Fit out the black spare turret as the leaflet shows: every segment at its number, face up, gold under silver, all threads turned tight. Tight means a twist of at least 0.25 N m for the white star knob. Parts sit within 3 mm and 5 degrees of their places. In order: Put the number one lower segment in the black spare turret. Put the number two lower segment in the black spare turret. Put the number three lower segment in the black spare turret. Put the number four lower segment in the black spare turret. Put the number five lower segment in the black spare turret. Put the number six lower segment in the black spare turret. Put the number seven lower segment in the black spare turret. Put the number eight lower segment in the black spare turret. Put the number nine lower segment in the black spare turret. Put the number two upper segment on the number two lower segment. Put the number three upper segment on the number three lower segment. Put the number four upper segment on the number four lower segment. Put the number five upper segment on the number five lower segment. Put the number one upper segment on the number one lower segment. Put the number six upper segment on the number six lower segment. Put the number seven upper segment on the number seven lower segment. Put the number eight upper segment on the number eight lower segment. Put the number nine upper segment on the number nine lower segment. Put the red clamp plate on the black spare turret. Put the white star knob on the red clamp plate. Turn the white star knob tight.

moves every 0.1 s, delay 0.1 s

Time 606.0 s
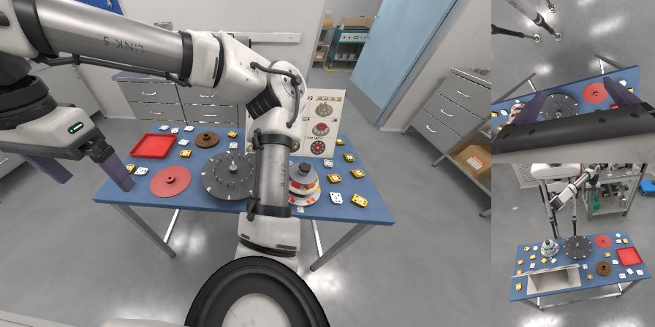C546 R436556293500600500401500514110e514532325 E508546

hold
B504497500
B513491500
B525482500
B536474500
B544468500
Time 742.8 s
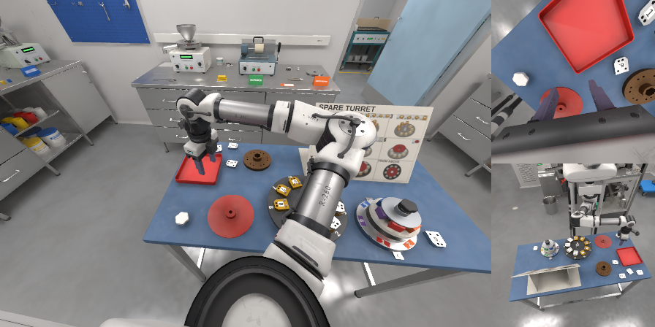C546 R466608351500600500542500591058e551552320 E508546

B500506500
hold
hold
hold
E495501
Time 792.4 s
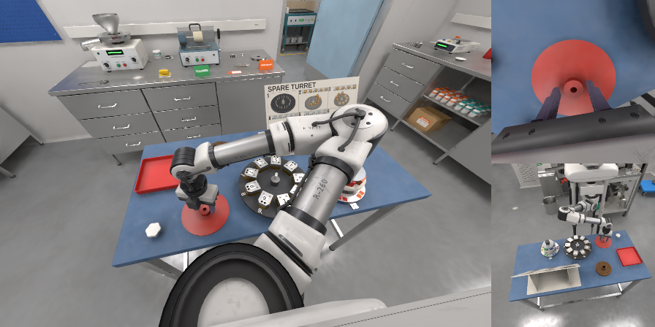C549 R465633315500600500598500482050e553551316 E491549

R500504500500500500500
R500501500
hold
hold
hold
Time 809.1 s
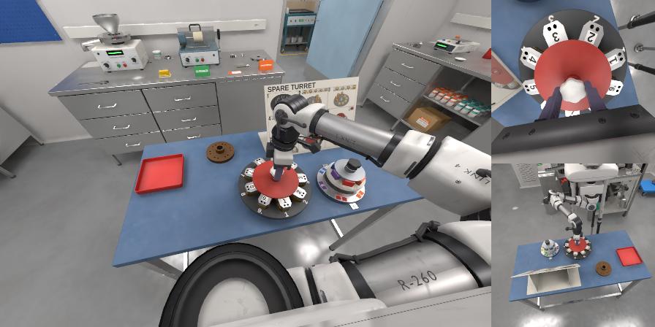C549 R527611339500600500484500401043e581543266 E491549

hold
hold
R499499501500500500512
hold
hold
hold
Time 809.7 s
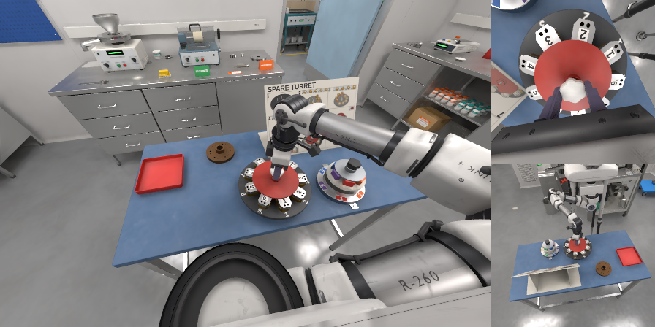C549 R527611338500600500477500403043e580543265 E491549

hold
hold
R501500500500499500500
R501500500500493500500
R500500500500484500500
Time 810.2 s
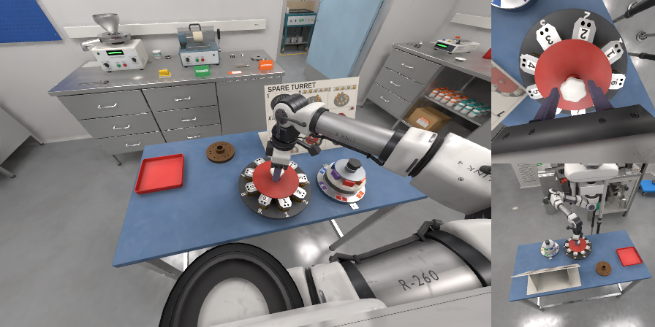C549 R527610339500600500481500402055e580543266 E491549

R500500500500469500500e505514502
R500500500500456500500
R500500500500448500500
R500500501501444500500
R500500501501443500500
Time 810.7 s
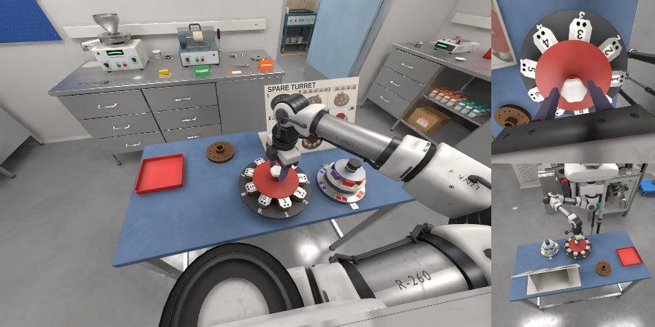C549 R527610339500600500557500418055e583551267 E491549

R500500500500443500500
R500500500500442500500
R500500500500442500500
R500500500500443499500e502518506
R500500501501443500500
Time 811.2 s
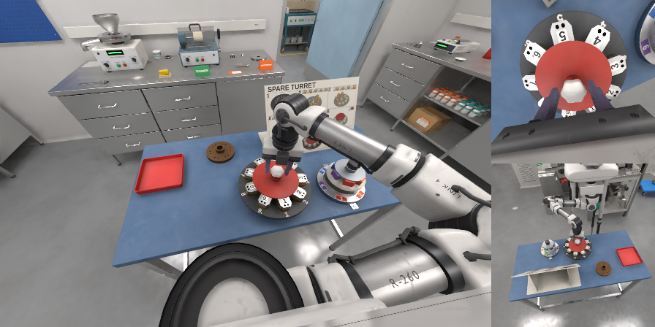C549 R527610339500600500600500498055e584559269 E491549

R500501501500442500500
R500500500500442500500
R499500500500442500500e500498500
R500500500500443500500
R500500500500443500500
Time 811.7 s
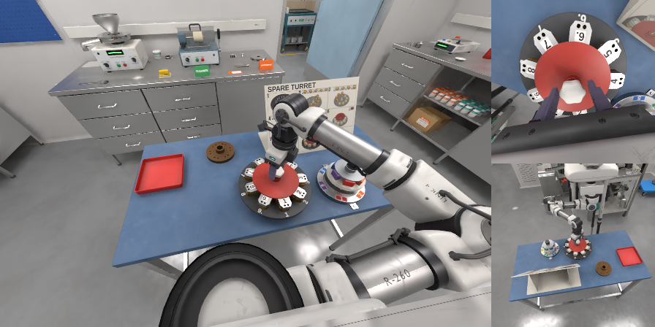C549 R527610339500600500542500591055e585565270 E491549

R500500500500442500500e500498499
R500500500500442500500e500492497
R500500499500443500500
R499500500500443500500e500507503
R500500500500442500500e500494498
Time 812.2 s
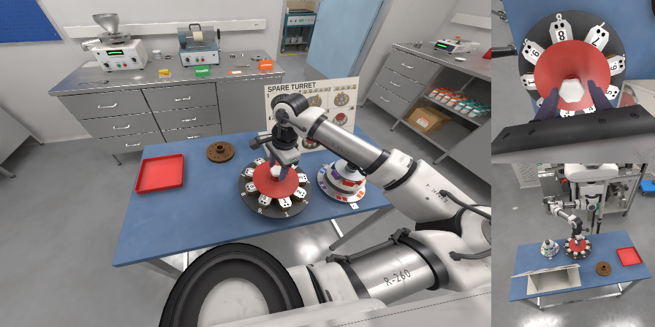C549 R526610339500600500441500581055e585566271 E491549

R500500500500442500500
R500500499500443500500
R499500500500445500500e501501499
R500500500500450500500e499490498
R500500500500462500500
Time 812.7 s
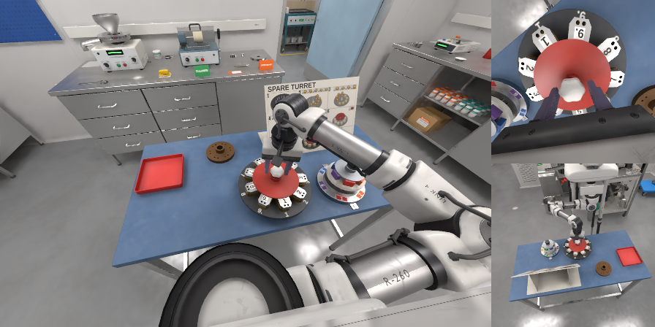C549 R526610339500600500400500494055e585564270 E491549

R500500500500476500476
R500500500500488500500
hold
hold
hold
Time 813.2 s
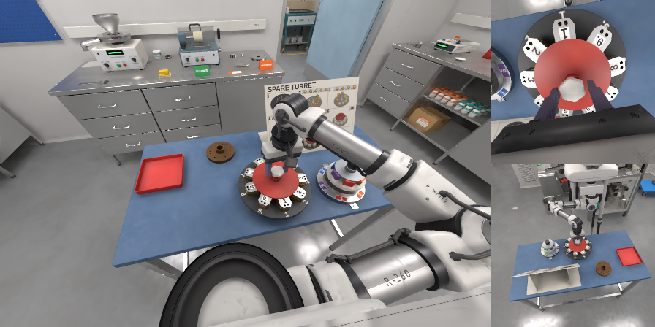C549 R527610339501600500404501471043e585565270 E491549

hold
R499500500500501500500
R499500500500508500500
R499500500500517500500
R499500500500532500500
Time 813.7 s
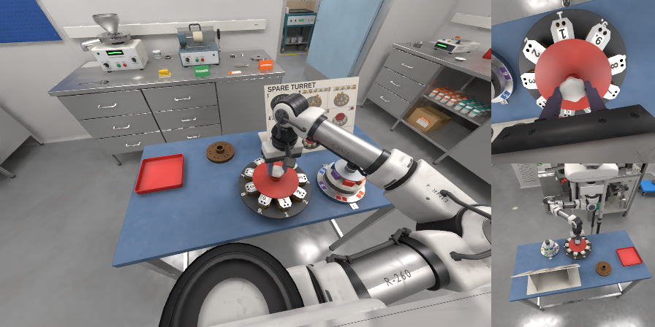C549 R527610339501600500402501482043e585564270 E491549

R499500500500545500500
R499500500500554501500
R499500500500558501500
R498500500500559500500
R498500501500559500500
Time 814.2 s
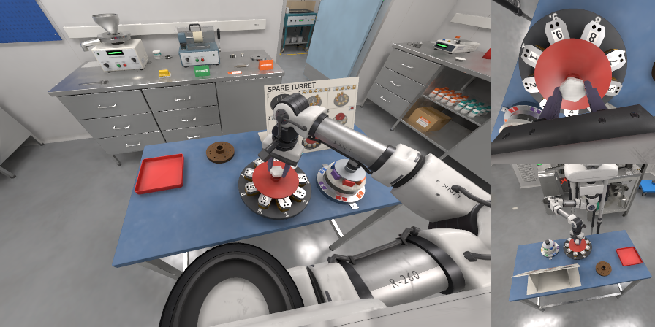C549 R527610339501600500428500569043e584557268 E491549

R498500501500559501500
R498500501500560501500e494478497
R497501502500560500500
R497501502500559500500e495483499
R497501502500559501500e499498501
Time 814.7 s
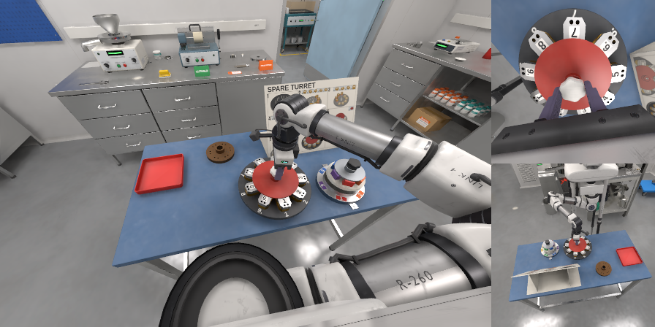C549 R527610339501600500526500596043e581547267 E491549

R497501503500560501500e499498501
R498500503500560500500e501503502
R498501503501559500500
R498500504501559500500e502504501
R498501504501560500500e502504501
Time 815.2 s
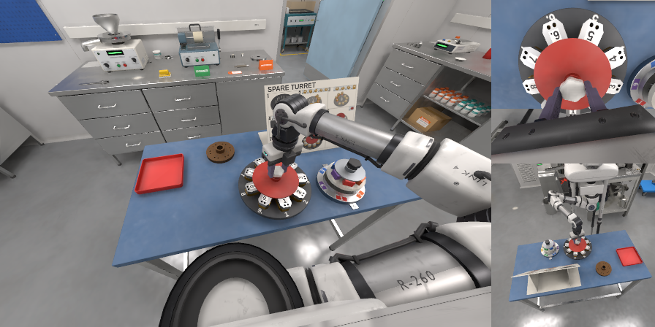C549 R527610338501600499597500523043e582547267 E491549

R499501504501560500500e499496500
R499500504501560500500e500499500
R500501504501560500500e499498500
R500500503501559499500e501503501
R500501503500559499500e500500501
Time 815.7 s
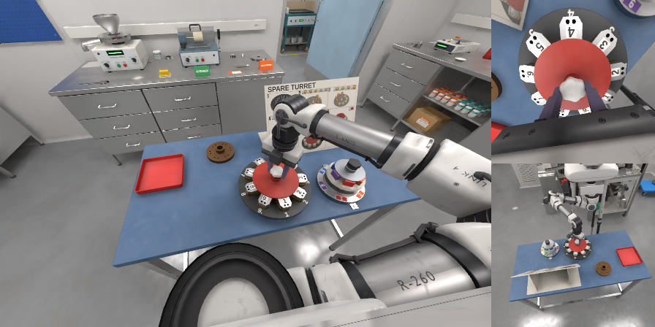C549 R527611338500600500566500425043e582547266 E491549

R500500503500559499500e500501502
R500500502500557499500e500501502
R501500502500553500500
R501500502500540500500
R501500501500526499500
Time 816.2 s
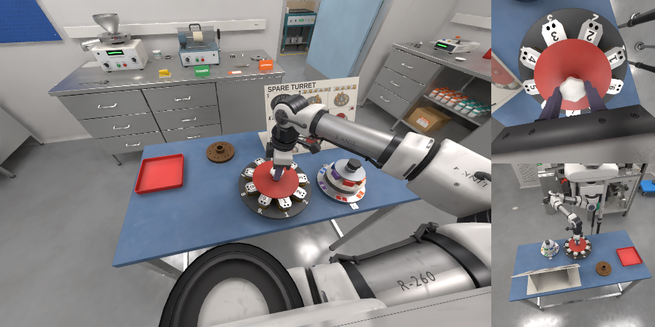C549 R526611339500600500479500402043e581545266 E491549

R500500501500513500500
hold
hold
R501500501500500500512
hold
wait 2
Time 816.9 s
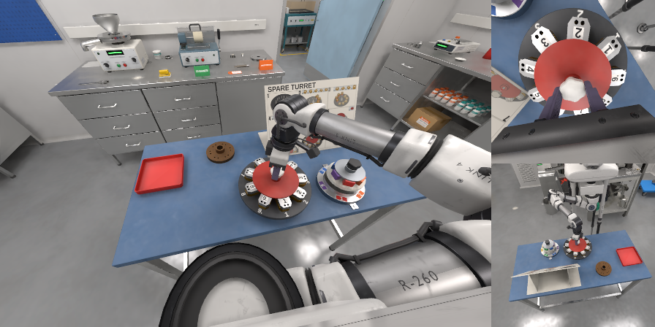C549 R527611339500600500468500405046e581543266 E491549

hold
hold
R500500500500499500500
R500500500500493500500
R500500500500484500500
R500500500500469500500
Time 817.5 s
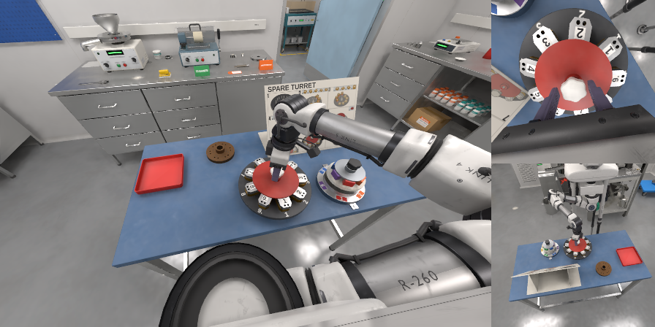C549 R527611339500600500475500403055e581545266 E491549

R500500500500456500500
R500501500500448500500e506521504
R500501500500444500500
R500500500500443500500
R500500500501443500500
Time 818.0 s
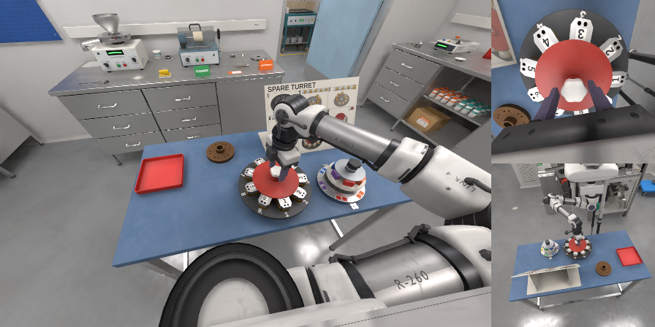C549 R527611339500600500558500418055e584554268 E491549

R500500500501442500500
R500500501500442500500
R500500501500443499500
R500500500500443500500
R500500500500442500500
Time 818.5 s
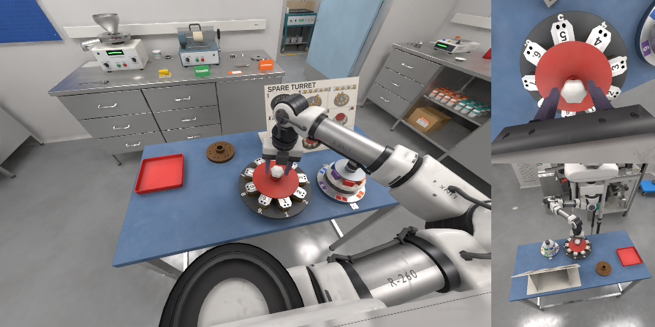C549 R527611339500600500600500510055e585562270 E491549

R500500500500442500500
R500500500500443500500e501501499
R500500500500443500500
R500500500500442500500
R499500500500442500500e500505502
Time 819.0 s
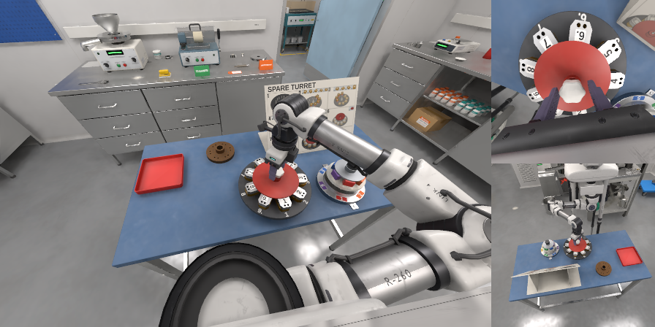C549 R527611339501600500541500591055e585566271 E491549

R500500500500443500500e500492497
R500500500500443500500
R500500500500442501500
R499500500500442501500e500498499
R500500500500443500500e500493498
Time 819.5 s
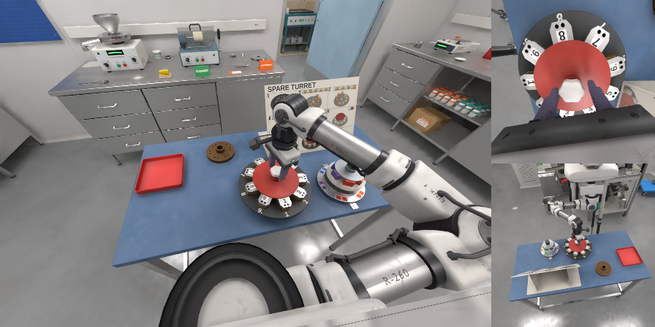C549 R526610339500600500440500580055e585566270 E491549

R500500499500443499500
R500500500500445500500e500505502
R500500500500449500500e500492497
R500500500500462500500
R500500500500476500476
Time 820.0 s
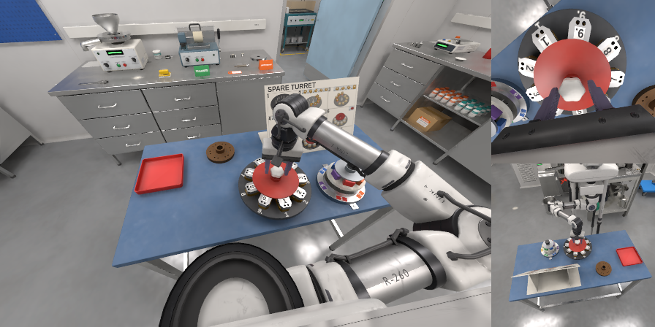C549 R526610339501600500400501495055e585564270 E491549

R500500500500488500500
R500500500
hold
hold
hold
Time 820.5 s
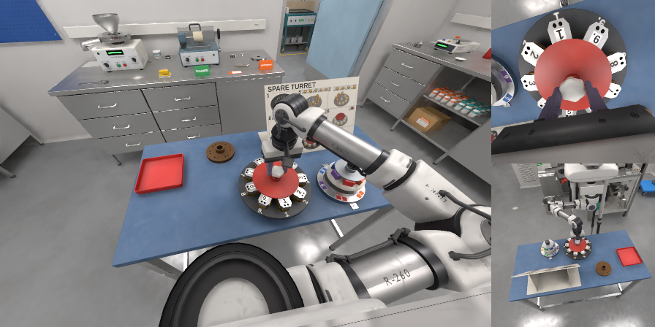C549 R527610339501600500402501480043e585565271 E491549

R499500500500502500500
R499500500500508501500
R499500500500516501500
R499500500500531500500
R499500500500544500500
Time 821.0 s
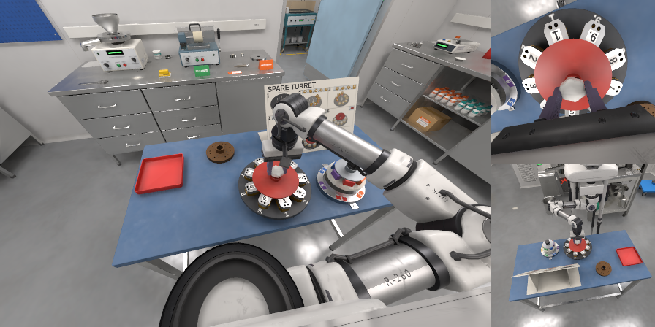C549 R527610339501600500400501491043e585564270 E491549

R498500500500553501500
R498500500500557501500e497480496
R498500500500558500500
R498500501500558500500
R497500501500558500500
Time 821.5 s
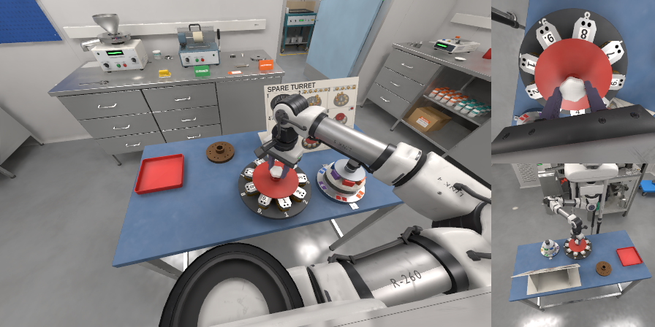C549 R527611339501600500441501581043e583554268 E491549

R497500501500558500500
R497500502500558501500
R497500502500559501500
R497500502500559500500e498496502
R497500503500558500500
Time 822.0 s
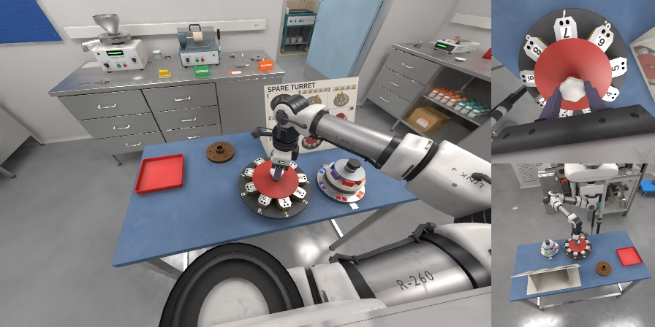C549 R527611338501600500542500591043e581546266 E491549

R497500503501558501500e501505502
R497500503501559501500e501504501
R498500504501558500500e501503501
R498500504501558500500e501503501
R499500504501559500500e499496500
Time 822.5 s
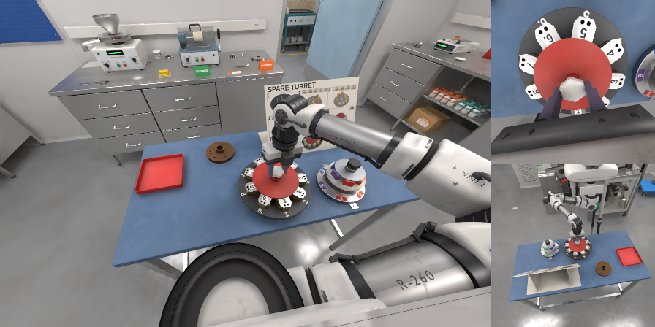C549 R527611338500600499600500509043e582547267 E491549

R499500504501559500500e500500501
R499500504501558499500e500499501
R500500503501558499500e500502501
R500500503501559499500e500500501
R500500503500558499500e499497501
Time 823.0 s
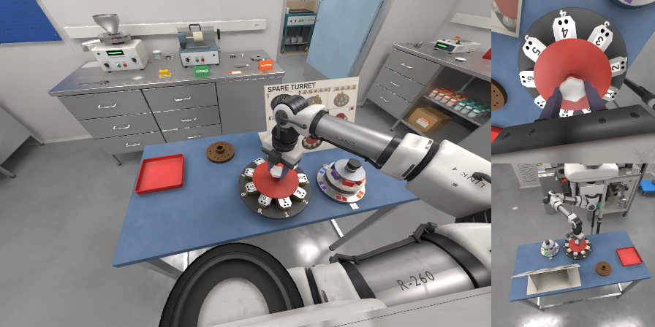C549 R526611338500600500557500418043e582547266 E491549

R500500502500556499500e500501502
R501500502500551499500
R501500502500539500500
R501500501500525500500e497494501
R500500501500513500500
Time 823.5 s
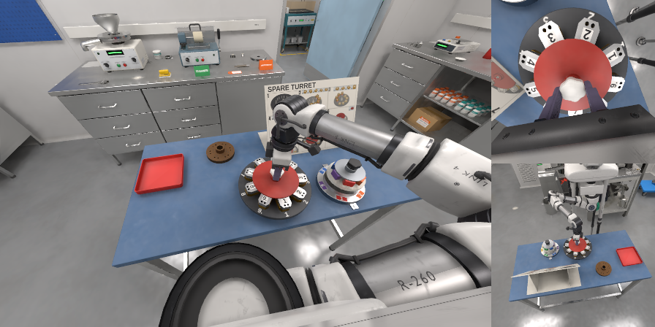C549 R526611339500600500476500403043e581545266 E491549

hold
hold
R501500501500500500512
hold
hold
hold
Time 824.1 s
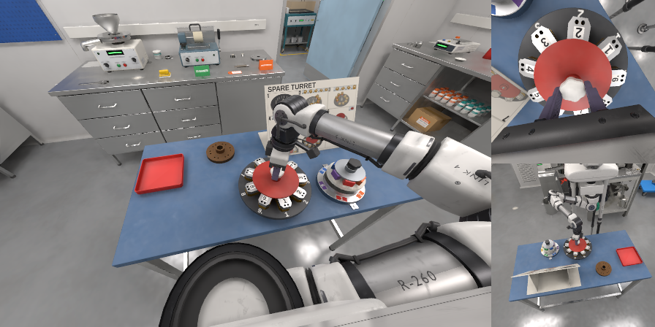C549 R527611339500600501469501405046e581545266 E491549

hold
hold
R499500500499499500500
R500500500500493500500
R500500500500484500500
R500500499500469500500
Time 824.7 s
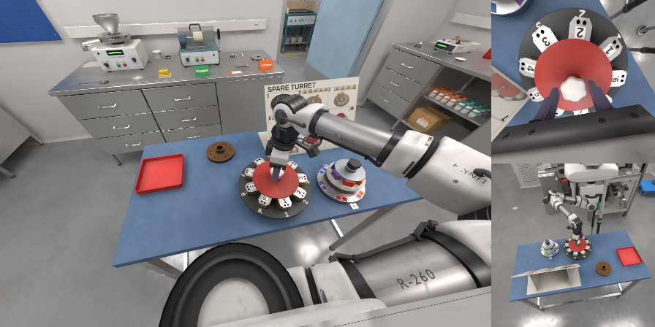C549 R527611339500600500476500403055e582546266 E491549

R500500500500456500500
R500501500500448500500
R500500500500444500500
R500500500501443500500
R501500501501443500500e504520503
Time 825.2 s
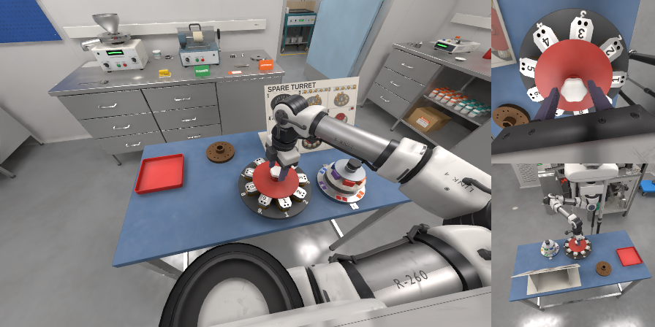C549 R526611339500600500558500419055e584555268 E491549

R501500500500442500500
R500500500500442500500
R500500500500442500500
R500500500501443500500
R500500501501443500500
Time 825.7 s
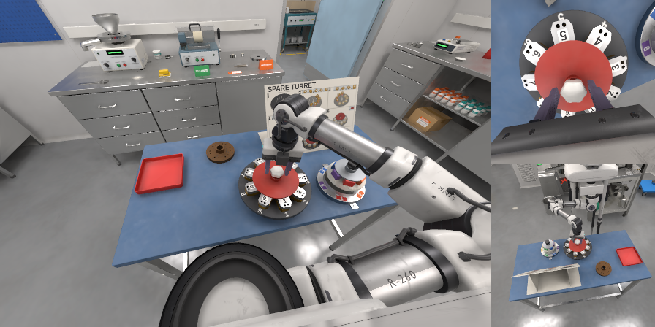C549 R527611339500600500600500500055e585562269 E491549

R499500501500442500500
R499500500500442500500e499496501
R500500500500443500500
R501500500500443500500
R500501500500442500500e500502501
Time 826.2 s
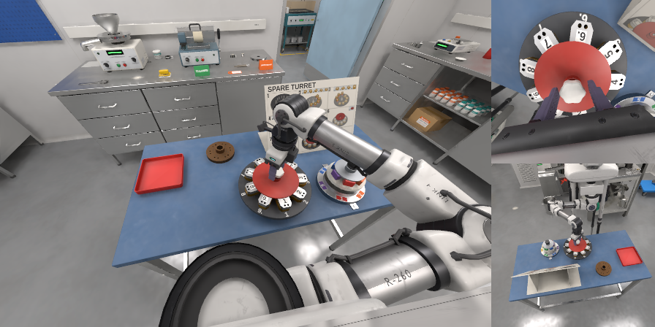C549 R527611339500600500540500592055e585566271 E491549

R499500500501442500500e499494499
R500499500501443500500
R500500500500443500500e500506502
R500501500500442500500e500494498
R500500500500442500500
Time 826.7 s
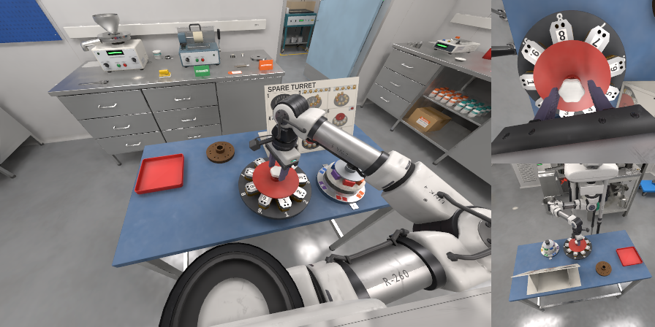C549 R526611339500600500440500580055e585565270 E491549

R500499499500443500500
R499500500500445500500e499500502
R500501500500450500500e500491497
R500500499500462500500
R500500499500476500476
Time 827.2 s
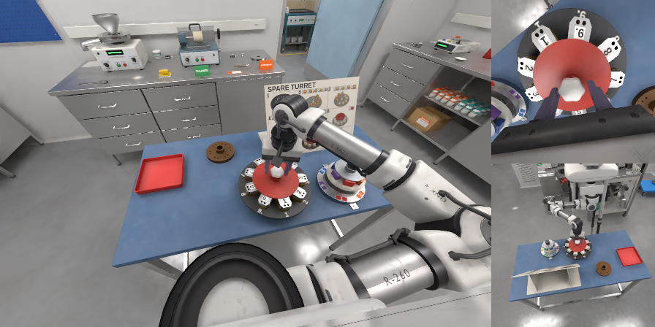C549 R526611339500600500400500495055e585565270 E491549

R500500500500488500500
hold
hold
hold
R499500500
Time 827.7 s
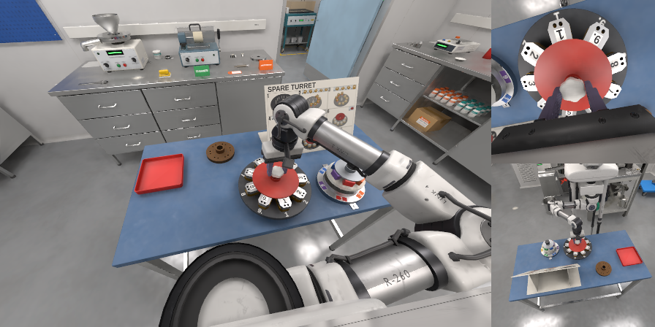C549 R527611339500600500402500480043e585565270 E491549

R499500500500501500500
R499500500500507500500
R499500500500517500500
R499500500500532500500
R498500500500544500500
